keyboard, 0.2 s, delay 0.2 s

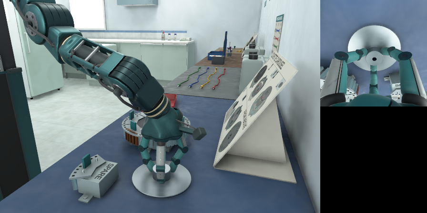R 4 327 482, 0 100 0, -90 0 -44, 39, tips 0 -26 152, 25 15 153, -25 14 152. Camera 350, 0 33 95, 100 0 0

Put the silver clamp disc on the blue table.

> z10 thumb 0 -5 0 index 4 2 0 middle -4 2 0
